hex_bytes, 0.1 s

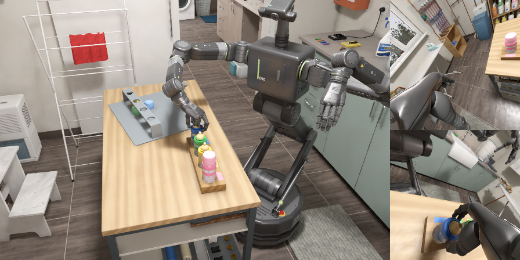R -8 826 1265, 0 100 0, 95 0 -33, 57, tips 14 11 124, 24 83 125, 5 83 125, -10 43 56, -22 42 51. L 460 633 1010, 0 100 0, 49 0 87, 96, tips 15 12 123, 21 -106 124, 4 -106 125, -13 -107 122, -28 -104 102. Base. Camera 950, -1 55 83, 100 2 0

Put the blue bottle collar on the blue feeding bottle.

80080080080180154832E8008008007FA80C8018018178008007FE8168017FD816800800800800800800000800800800800800800800800800800800800800800800800800800
